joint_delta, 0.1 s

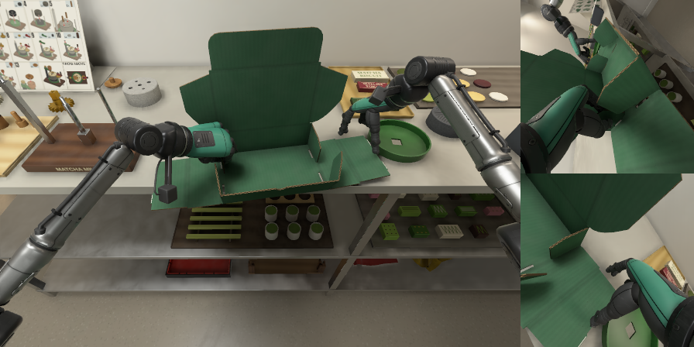R joints 56 30 -29 69 52 -78 -17, 632 -256 884, -12 -6 -99, 86 49 -14, 95, tips 15 -8 124, 24 102 126, 6 102 125, -10 40 66, -22 39 60. L joints 33 32 -30 104 54 -58 -51, 557 91 883, 50 -1 -87, -23 96 -14, 0, tips 11 -39 123, 20 -50 126, 6 -51 124, -10 -43 56, -22 -41 51. Torso joints 253. Base. Head 0 41. Camera 131 -1 1304, 67 0 -74, 0 -100 0

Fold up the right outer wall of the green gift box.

R488497499495496518496499t500500500i500500500m500500500r500500500l500500500 L499496494480505501490500t508472487i499516493m499514493r500500500l501501501
